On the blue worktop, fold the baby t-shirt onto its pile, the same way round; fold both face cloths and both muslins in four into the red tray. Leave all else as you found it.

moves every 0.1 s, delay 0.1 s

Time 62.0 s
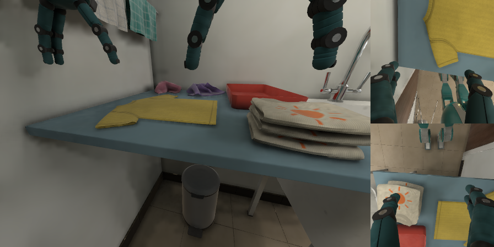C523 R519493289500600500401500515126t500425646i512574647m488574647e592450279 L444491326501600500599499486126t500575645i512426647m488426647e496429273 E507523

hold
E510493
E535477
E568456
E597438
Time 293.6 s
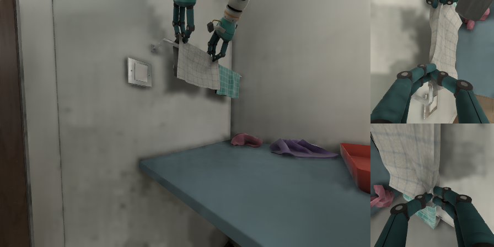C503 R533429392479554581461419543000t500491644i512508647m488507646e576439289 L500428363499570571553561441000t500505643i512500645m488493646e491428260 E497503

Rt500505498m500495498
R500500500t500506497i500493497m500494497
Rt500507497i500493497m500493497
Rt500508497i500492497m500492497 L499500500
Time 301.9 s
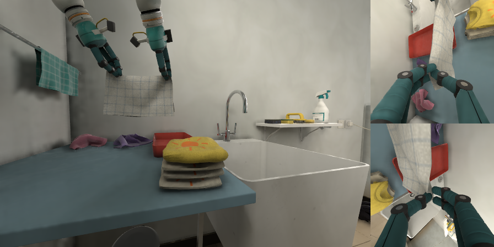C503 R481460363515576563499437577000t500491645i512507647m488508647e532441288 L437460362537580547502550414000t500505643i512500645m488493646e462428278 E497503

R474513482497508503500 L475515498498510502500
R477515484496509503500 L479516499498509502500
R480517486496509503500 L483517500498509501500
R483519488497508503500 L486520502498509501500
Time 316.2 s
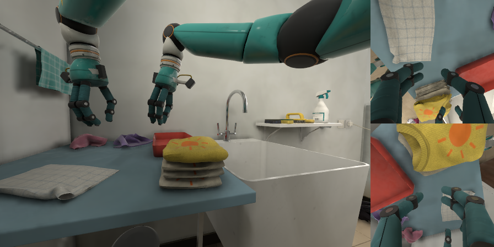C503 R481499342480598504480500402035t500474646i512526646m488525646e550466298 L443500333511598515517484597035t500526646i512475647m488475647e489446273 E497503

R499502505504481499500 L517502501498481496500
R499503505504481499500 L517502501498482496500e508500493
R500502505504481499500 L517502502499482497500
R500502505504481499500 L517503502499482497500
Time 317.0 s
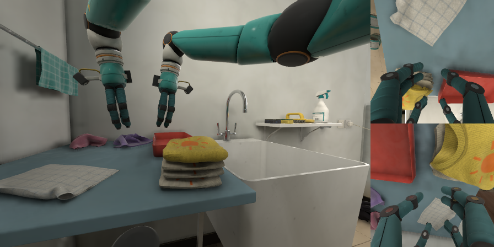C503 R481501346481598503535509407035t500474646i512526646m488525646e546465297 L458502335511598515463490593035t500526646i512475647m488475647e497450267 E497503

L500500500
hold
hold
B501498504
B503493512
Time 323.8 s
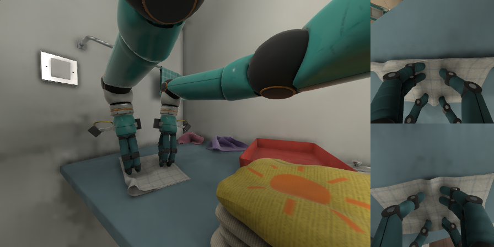C503 R482533347488599490543496410027t500477645i512522646m488520646e536479295 L462534336516599503458504591026t500522646i512479646m488480647e494466273 E497503

Rt500504500i500496500m500495500 Lt500494500i500504500m500505500
Rt500504500m500495500 Lt500494500i500504500m500505500
Rt500504500i500496500m500495500 Lt500494500i500504501m500505500
Rt500504500i500496500m500495500 Lt500494500i500504501m500505500
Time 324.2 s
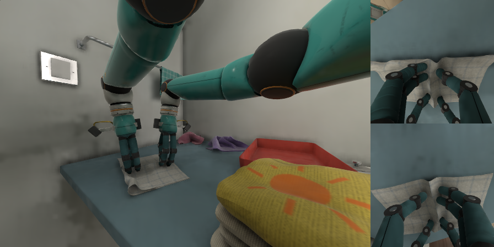C503 R482533347488599490543496410018t500482645i512520646m488515647e536479295 L462534336516599503458504591014t500515646i512483646m488485647e494466273 E497503

Rt500504500i500496500m500495500 Lt500494500i500504501m500505500
Rt500504500i500496500m500495500 Lt500494499i500505500m500505500
Rt500504500i500496500m500495500 Lt500493499i500506500m500506500
Rt500504500i500496500m500495500 Lt500493499i500501500m500506500
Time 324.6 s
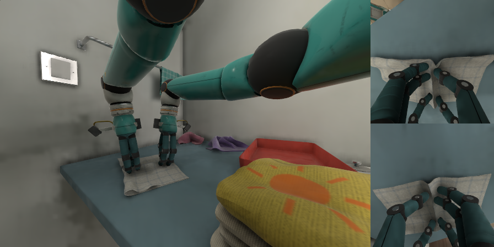C503 R482533347488599490543496410010t500486645i512517646m488509647e536479295 L463534336516599503458504591005t500510646i512486647m488490647e494465273 E497503

Rt500504500i500496500m500495500 Lt500493499m500506499
Rt500504500i500496500m500494500 Lt500498499m500507499
Rt500504500i500496500 Lt500492496i500506498m500506497
Rt500505500i500496500m500496499 Lt500481490i500515494m500515493
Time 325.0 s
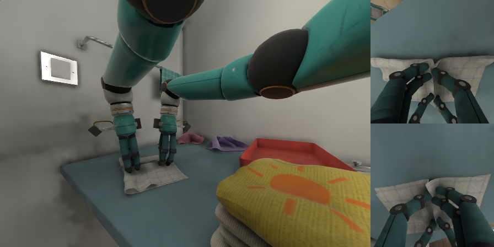C503 R482533347488599490543496410001t500490645i512513646m488504647e536479295 L463534336516599503458504591002t500508647i512486647m488493648e494465273 E497503

Rt500505500i500496500 Lt500471482i500522490m500522488
Rt500501500i500495500 Lt500468479i500524488m500525485
Rt500500499i500495500m500496499 Lm500525486
Ri500495500 Li500523489
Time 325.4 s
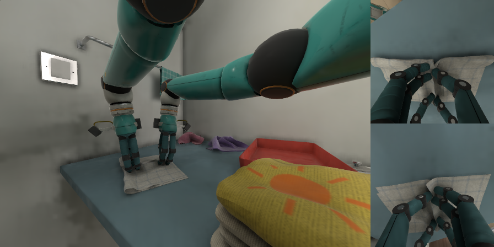C503 R482533347488599490543496410000t500491646i512510647m488504648e536479295 L463534336516599503458504591000t500507646i512488646m488493647e495465273 E497503

Ri500495500
Ri500495500
Ri500495500
Ri500495500
Ri500495500
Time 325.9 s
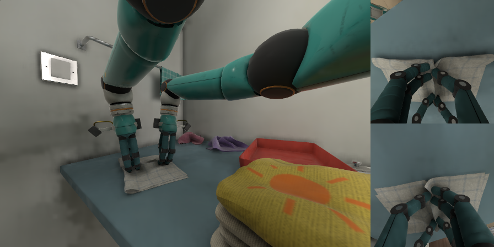C503 R482533347488599490543496410000t500489646i512505647m488502648e536479296 L463534336516599503458504591000t500507646i512489646m488493647e495465273 E497503

Rt500512495i500492496m500489495
Rt500523488i500485492m500481490
Rt500531481i500479487m500475485
hold
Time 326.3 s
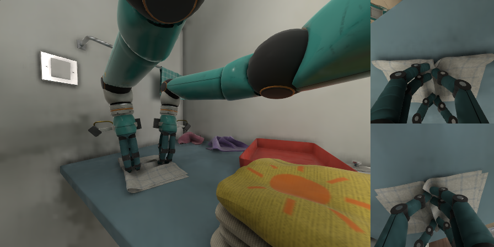C503 R482533347488599490543496410000t500490646i512503646m488501647e536479295 L463534336516599503458504591000t500507646i512489646m488493647e495465273 E497503

hold
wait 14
R501500501 L499501500
R501497501 L499498500
R501493501 L499493500500500501500
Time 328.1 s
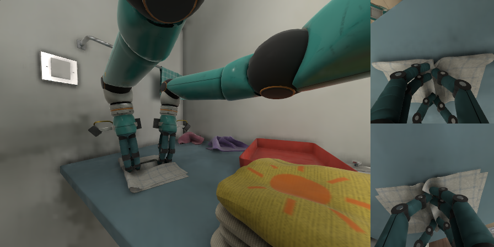C503 R482533347488599490543496410000t500491645i512502646m488501647e536479295 L463534336516599503458504591000t500507646i512489646m488493647e495465273 E497503

R501490501501500501500 L500490500
R501488500 L500489499
R501489500 L500489500501500500500
R500488501501500500500 L499489500e501491498
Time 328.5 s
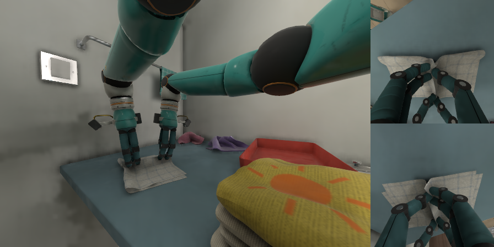C503 R482528347488599491543497410000t500492645i512502646m488501647e538477296 L463529336515599504458503591000t500507646i512489646m488493647e495463272 E497503

R500489500 L500489500
R501489500 L500489499501500501500
R500489500 L500489499
R500491500 L500492500
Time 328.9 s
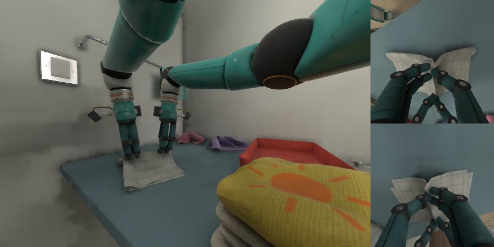C503 R482523347488599492543498410000t500492645i512502646m488501647e539475296 L463524336514599505458501591000t500507646i512489646m488493647e496461271 E497503

R500494500501500500500 L499494500
hold
R501500500
hold
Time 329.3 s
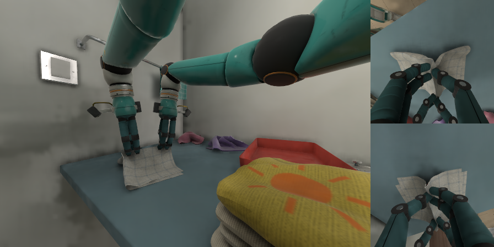C503 R482521347487599493543499410000t500492645i512502646m488501647e539474296 L463522336514599505458501591000t500507646i512489646m488493647e496459271 E497503

hold
R500495501500501501500 L500495500501500500500
R500488501501501501500 L500488500
R500480500502501501500 L500480500502500501500
R500476500503501501500e507486501 L499476500503501502500
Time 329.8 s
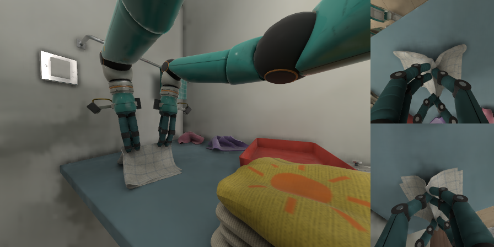C503 R482516347486599494542501409000t500492645i512502646m488501647e540472297 L463517336514599507458499591000t500507646i512489646m488493647e496458270 E497503

R500474501503501502500 L499475501503501502500
R500475501503502502500 L499476501503501501500
R501478501503502501500 L500477502503501501500
R501478501503502501500 L500478503503501502500e500489497
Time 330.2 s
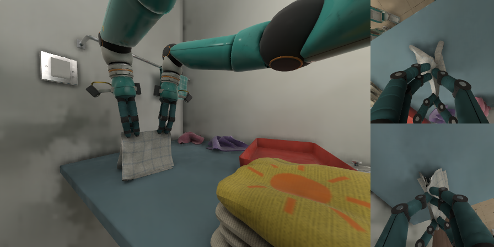C503 R482507348484599499540506409000t500492645i512502646m488501647e543467297 L462508336512599511459495591000t500507646i512489646m488493647e497455268 E497503

R503479503504504502500 L500478505504504502500e499487497
R504479505505507502500 L501479507505507502500
R506480507505509502500 L502480511505508502500
R507480509505509502500 L503481515505508502500
